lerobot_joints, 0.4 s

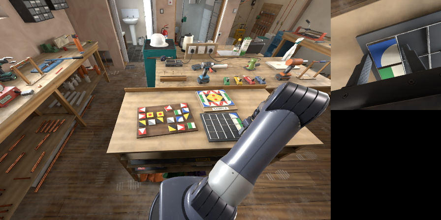R joints 46 49 74 -1 57 -47, 423 -374 34, 0 -1 -100, -3 100 -1, 58. Torso joints 508. Base. Camera 21 151 674, 69 -1 -72, -1 -100 0
{"j1.pos": 45.7, "j2.pos": 48.8, "j3.pos": 74.2, "j4.pos": -0.6, "j5.pos": 56.8, "j6.pos": -47.1, "grip.pos": 53, "t1.pos": 507.9, "forward.pos": 0.0, "left.pos": 0.0, "turn_left.pos": 0.0}

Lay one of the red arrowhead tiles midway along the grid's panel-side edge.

{"j1.pos": 43.7, "j2.pos": 45.4, "j3.pos": 75.6, "j4.pos": -0.6, "j5.pos": 58.8, "j6.pos": -45.1, "grip.pos": 53, "t1.pos": 507.8, "forward.pos": -0.2, "left.pos": -0.2, "turn_left.pos": 0.0}
